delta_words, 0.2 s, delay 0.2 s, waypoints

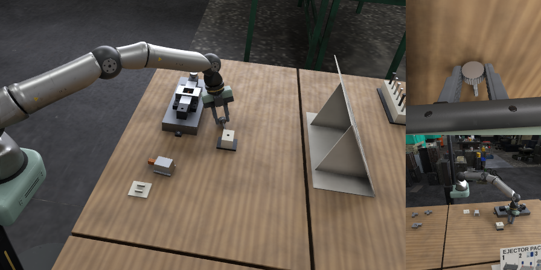R 117 839 1105, 26 95 -15, 96 -24 15, 31. Base. Camera 1713, 3 64 77, 100 -5 0

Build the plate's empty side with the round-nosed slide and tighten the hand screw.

R up 72 cw 1 close 31 B499500500
